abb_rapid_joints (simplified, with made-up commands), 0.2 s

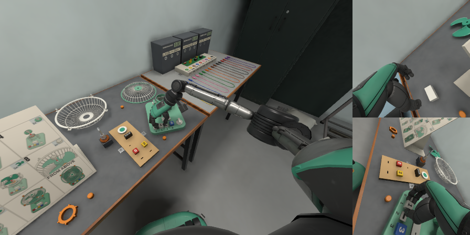R joints 62 33 -63 76 90 -68 -58, 528 -88 45, 1 -4 -100, 3 100 -4, 17, tips 15 30 124, 24 62 125, 3 62 124, -10 43 56, -22 42 51. L joints 83 111 -90 72 111 -45 -22, 296 761 164, 0 0 -100, -92 -40 0, 62, tips 15 -8 124, 24 -86 126, 6 -85 125, -10 -40 66, -21 -40 59. Torso joints 274. Base. Camera 120 -25 529, 65 -23 -72, -30 -95 3
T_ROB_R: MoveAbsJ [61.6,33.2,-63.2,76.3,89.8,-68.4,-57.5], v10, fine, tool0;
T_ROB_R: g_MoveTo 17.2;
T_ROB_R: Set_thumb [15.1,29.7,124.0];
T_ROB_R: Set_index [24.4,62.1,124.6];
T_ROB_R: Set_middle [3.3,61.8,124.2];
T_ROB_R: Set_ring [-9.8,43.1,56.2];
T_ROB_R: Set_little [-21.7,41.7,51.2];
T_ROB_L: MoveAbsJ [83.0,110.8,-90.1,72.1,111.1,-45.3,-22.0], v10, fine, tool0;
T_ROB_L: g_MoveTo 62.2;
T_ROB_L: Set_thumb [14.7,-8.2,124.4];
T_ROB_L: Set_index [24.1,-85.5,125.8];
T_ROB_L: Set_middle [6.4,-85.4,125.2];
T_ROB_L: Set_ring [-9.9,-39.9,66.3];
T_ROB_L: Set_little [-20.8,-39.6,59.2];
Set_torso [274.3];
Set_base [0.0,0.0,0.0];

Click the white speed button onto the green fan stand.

T_ROB_R: MoveAbsJ [61.7,33.3,-63.2,76.4,89.8,-68.6,-57.3], v10, fine, tool0;
T_ROB_R: g_MoveTo 16.7;
T_ROB_R: Set_thumb [14.7,29.6,123.9];
T_ROB_R: Set_index [24.8,61.5,124.7];
T_ROB_R: Set_middle [2.2,61.3,124.2];
T_ROB_R: Set_ring [-9.9,43.0,56.4];
T_ROB_R: Set_little [-21.4,41.2,51.6];
T_ROB_L: MoveAbsJ [83.0,110.8,-90.0,72.2,111.0,-45.2,-21.9], v10, fine, tool0;
T_ROB_L: g_MoveTo 62.4;
T_ROB_L: Set_thumb [14.7,-8.0,124.4];
T_ROB_L: Set_index [24.1,-85.7,125.8];
T_ROB_L: Set_middle [6.3,-85.6,125.2];
T_ROB_L: Set_ring [-9.9,-39.9,66.4];
T_ROB_L: Set_little [-20.5,-39.6,59.2];
Set_base [-0.1,0.0,0.0];
